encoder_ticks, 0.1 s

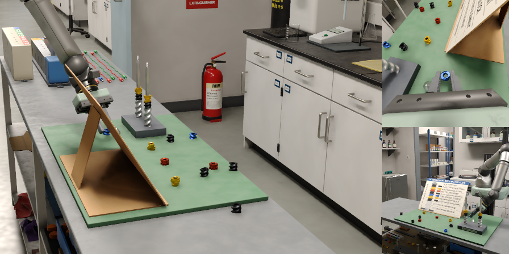R joints -50 56 -27 110 -37 33 -44, 512 76 53, 23 -64 -73, -94 -34 0, 21. Torso joints 587. Base. Camera 97 -1693 661, 35 88 -32, 93 -36 1
1482,2684,1736,3295,1622,2424,1549,21,587,0,0,2048

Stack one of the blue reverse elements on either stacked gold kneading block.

1488,2616,1738,3298,1615,2470,1502,0,587,0,0,2048
